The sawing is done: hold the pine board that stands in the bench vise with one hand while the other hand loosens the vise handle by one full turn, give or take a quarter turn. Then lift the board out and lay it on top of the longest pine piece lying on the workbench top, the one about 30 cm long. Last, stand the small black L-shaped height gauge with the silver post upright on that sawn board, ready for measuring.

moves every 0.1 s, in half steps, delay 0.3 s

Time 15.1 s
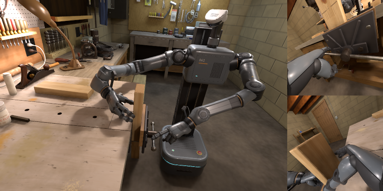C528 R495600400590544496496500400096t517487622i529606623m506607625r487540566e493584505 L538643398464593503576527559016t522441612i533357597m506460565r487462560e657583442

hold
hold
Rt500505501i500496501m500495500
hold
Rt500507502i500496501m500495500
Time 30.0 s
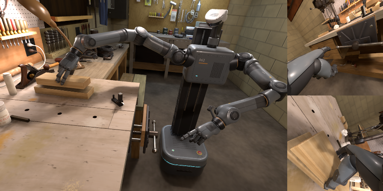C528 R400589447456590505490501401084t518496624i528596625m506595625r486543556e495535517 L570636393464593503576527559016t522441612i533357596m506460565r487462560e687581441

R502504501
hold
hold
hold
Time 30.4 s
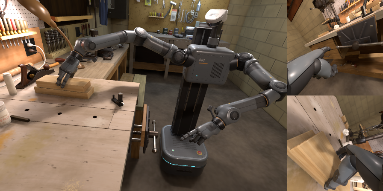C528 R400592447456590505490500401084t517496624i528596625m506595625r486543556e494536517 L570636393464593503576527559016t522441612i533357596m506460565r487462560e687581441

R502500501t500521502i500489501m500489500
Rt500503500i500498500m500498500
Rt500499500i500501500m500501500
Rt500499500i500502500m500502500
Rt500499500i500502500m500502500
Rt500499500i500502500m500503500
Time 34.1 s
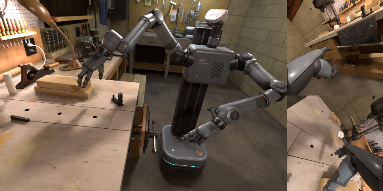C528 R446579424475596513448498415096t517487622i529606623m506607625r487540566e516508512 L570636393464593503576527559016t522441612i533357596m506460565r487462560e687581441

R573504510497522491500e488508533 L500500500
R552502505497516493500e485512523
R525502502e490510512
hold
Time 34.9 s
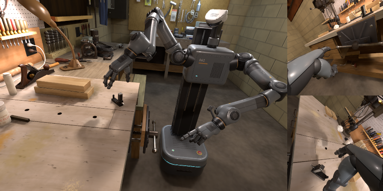C528 R474580427488598513426500432096t517487622i529606623m506607625r487540566e517506523 L570636393464593503576527559016t522441612i533357596m506460565r487462560e687581441

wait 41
R508516496t500510502i500498501m500497500e486510500
R515534491500498500500t500515502i499492501m500492500e471524497
R515542491t500517501i499489501m500488499e465530499
R512540493t500513500i499489500m500489499e467532500
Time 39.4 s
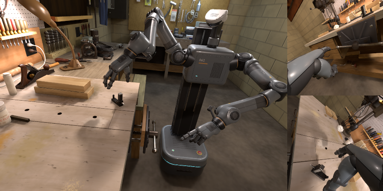C528 R474580427488598513426500432096t517487622i529606623m506607625r487540566e517506523 L570636393464593503576527559016t522441612i533357596m506460565r487462560e687581441

R508536496t500512500i499489500m500488500e468532501
R506532499t500511500i499488500m500487500e473530501
R503530499t500511500i499488500m500488500e481520500
R501528498i499488500m500488500
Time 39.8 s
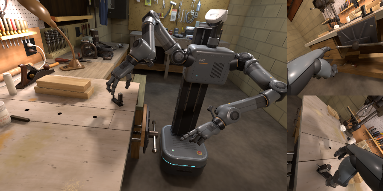C528 R477588425488598513427500432074t517505623i528594625m506595624r487540566e510512523 L570636393464593503576527559016t522441612i533357596m506460565r487462560e687581441

R500518500t500503500i500495500m500494500
Rt500502500i500495500m500495500
Rt500501500i500498500m500499500
Rt501509499i500494499m500495499r500500499
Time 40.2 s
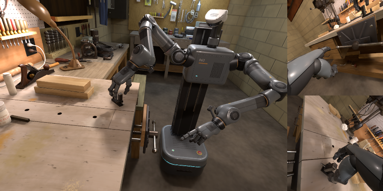C528 R478594425488598513427500432046t517518623i527579625m506580624r487540566e506517522 L570636393464593503576527559016t522441612i533357596m506460565r487462560e687581441

Rt500503500i500496500m500496500r500500501
Rt500503500i500495500m500496500
Rt499502501i500496501m500496501r500500501
Ri500495500m500496500
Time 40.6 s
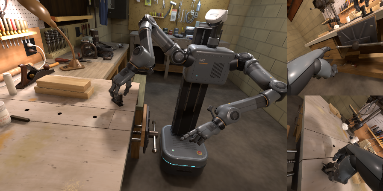C528 R478595425488598513427500432038t517521623i526574625m506576624r487540566e506517522 L570636393464593503576527559016t522441612i533357596m506460565r487462560e687581441

Rt500504500i499495500m500496500
Rt500505500i499494500m500495500
Rt500505500i499494500m500495500
Rt500505500i499494500m500495500
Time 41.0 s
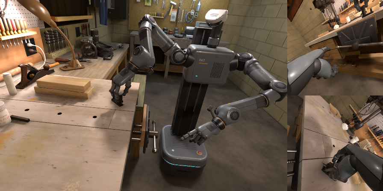C528 R478595425488598513427500432028t517525624i525569625m506570625r487540567e506517522 L570636393464593503576527559016t522441612i533357596m506460565r487462560e687581441

Rt500505500i500500499m500495500
R502500501t500501499m500495500
Rm500495500
Rt501512496i499491498m500495497r500500499
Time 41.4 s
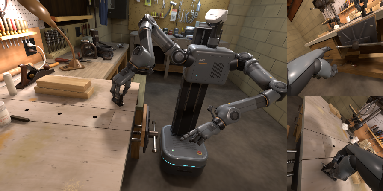C528 R478595425488598513427500432017t517530624i525563625m506564624r487540567e506517522 L570636393464593503576527559016t522441612i533357596m506460565r487462560e687581441

Rt502523493i499487497m500492496r500500497
Rm500493496
Rt503523492i499488496m500492496r500500497
Ri499485495r500500497
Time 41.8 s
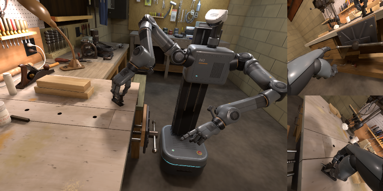C528 R478595425488598513427500432014t517531623i525562624m506560625r487540567e506517522 L570636393464593503576527559016t522441612i533357596m506460565r487462560e687581441

Ri499484495m500493497r500500497
Rr500500497
hold
R500496500500498500500t506521492r500500497
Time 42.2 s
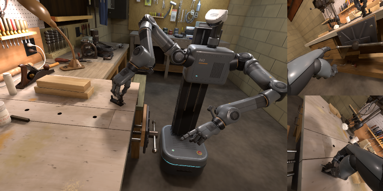C528 R478595425488598513427500432009t515535623i525562625m506558623r487540563e506517522 L570636393464593503576527559016t522441612i533357596m506460565r487462560e687581441

R497472501500496500500
R493442503500494500500
R491420503500492500500t506524490i499482493r500501499e506496528
R489408505500490500500t506527488i498481492m500492496e501502527
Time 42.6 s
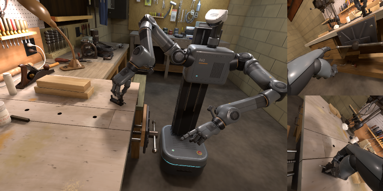C528 R478595425488598513427500431008t515535623i525562625m506558623r487540560e506517522 L570636393464593503576527559016t522441612i533357596m506460565r487462560e687581441

R477410509500488500500t507530486i498479491m500491495r500501499e500506529
R460420514500484500500m500492496r500501499e497510527
R435442522502478501500i498478491r500501499e496510524
R414466529502474501500r500502499
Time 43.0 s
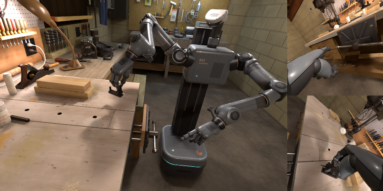C528 R476579425487598512432500427008t515536623i525562625m506557623r487541558e508515528 L570636393464593503576527559016t522441612i533357596m506460565r487462560e687581441

R401484533500472500500
R398494536500470500500
R396498537502470501500
R396498537501472503500
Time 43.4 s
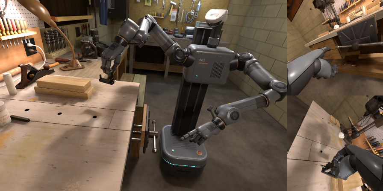C528 R462567430486598510444501417007t515536622i525563625m506556622r486542556e507517533 L570636393464593503576528559016t522441612i533357596m506460565r487462560e687581441

R399498537501472503500
R399498537501470503500
R400498535502472501500
R406500534502474501500t508528487i498477490m500494497
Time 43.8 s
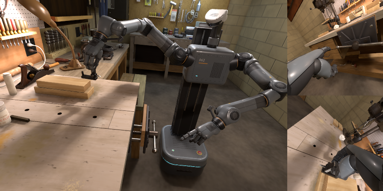C528 R439566438484599507463501407007t515536622i525563625m506556622r486543556e503523532 L570636393464593503576527559016t522441612i533357596m506460565r487462560e687581441

R431514524499480502500
R457524517501488503500
R481514511
R494500506
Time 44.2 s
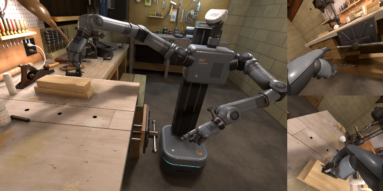C528 R418567445484599503484501401007t516536622i525563625m506556622r486543556e495533521 L570636393464593503576527559016t522441612i533357596m506460565r487462560e687581441

hold
Rm500495498
R502498501497500501500
R501506506493500500500
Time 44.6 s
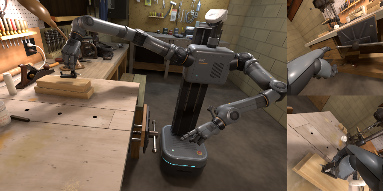C528 R412570447483598502490501401007t516536623i525563625m506555622r486543556e494537516 L570636393464593503576527559016t522441612i533357596m506460565r487462560e687581441

R501512513487500501500
R501514513486500500500
R501514510490500501500
R502514504496500499500
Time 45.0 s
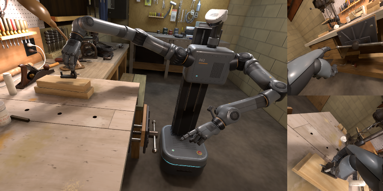C528 R412571447483598500490498401007t516536623i525563625m506555623r486543556e494536517 L570636393464593503576527559016t522441612i533357596m506460565r487462560e687581441

R502512501
hold
hold
Ri498476489m500496498
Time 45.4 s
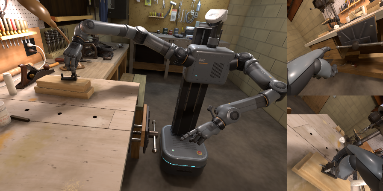C528 R412575449483598493490491401007t516536623i525563625m506555623r486543556e495534522 L570636393464593503576527559016t522441612i533357596m506460565r487462560e687581441

hold
hold
hold
R503498499
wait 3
Rt504515495i499487496m500498500
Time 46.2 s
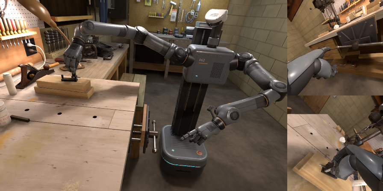C528 R412576449483598493490491401007t516536623i525563625m506555623r486543556e495534522 L570636393464593503576527559016t522441612i533357596m506460565r487462560e687581441

Rt500501500i500499500m500499500
Rt500499500i500501500m500501500
Rt500499500i500501500m500502500
R501500498t500499499i500502499m500503499
Rt500498500i500502500m500503500
Rt501490500i501508500m500511501r500498504
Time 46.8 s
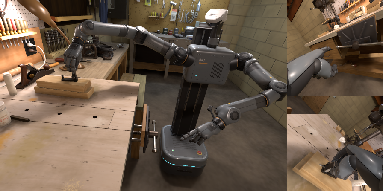C528 R412576449483598493490491401010t516534623i525564625m506556623r486543556e495534522 L570636393464593503576527559016t522441612i533357596m506460565r487462560e687581441

Rt501485501i501512500m500519502r500499505
Rt501482500i501515499m500521501r500499505
Rt500486500r500499506
Rm500507500
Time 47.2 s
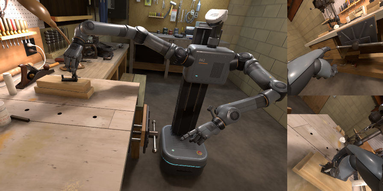C528 R412576448483598493490491401018t516530623i525568625m506561623r486543557e495534522 L570636393464593503576527559016t522441612i533357596m506460565r487462560e687581441

Rr500499504
hold
hold
hold
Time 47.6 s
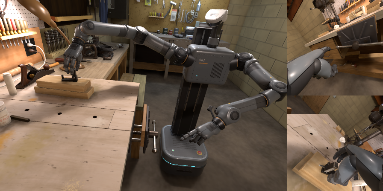C528 R412576448483598493490491401053t517512623i527582624m506582624r487541564e495534522 L570636393464593503576527559016t522441612i533357596m506460565r487462560e687581441

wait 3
R502486501
R502466501
R505450503
R507444504
R521444512
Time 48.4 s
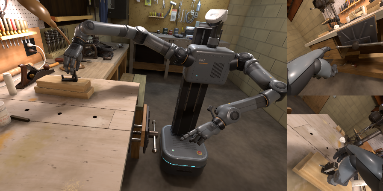C528 R412575448483598493490491401055t517511623i527583624m506582624r487540566e495534522 L570636393464593503576527559016t522441612i533357596m506460565r487462560e687581441

R542450523
R560456537
R571464542
R569470541
